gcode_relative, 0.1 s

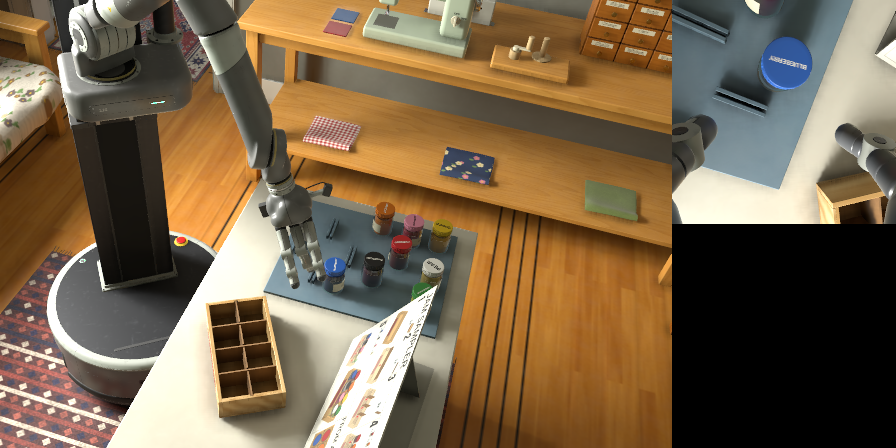R 549 344 908, 26 29 -92, 94 -30 17, 96, tips 0 -67 176, 30 125 157, 0 53 178, -30 125 157. Base. Camera 1603 -92 2087, -65 31 -69, 35 93 8

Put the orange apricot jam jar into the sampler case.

G91 G1 X-10.5 Y21.4 Z2.0 A2.0 B-0.5 C-1.0 S77.7
M100 (thumb) 0.0 2.3 0.0
M100 (middle) 0.0 -3.6 0.0
